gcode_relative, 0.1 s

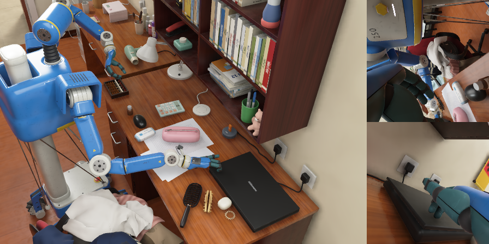R 482 -695 20, 53 -24 -81, 50 -68 53, 0, tips 65 96 80, 23 80 105, 5 85 111. L 398 16 215, 38 -72 -58, 88 47 0, 37, tips 15 -21 124, 21 -72 125, 4 -73 125. Camera -346 -1575 1399, 44 60 -66, 81 -59 1

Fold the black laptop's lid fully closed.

T1 G91 G1 X0.5 Y0.0 Z-0.2 A0.2 B0.0 C0.0 S0.0
T2 G91 G1 X0.0 Y0.0 Z0.0 A0.0 B0.0 C0.0 S37.1
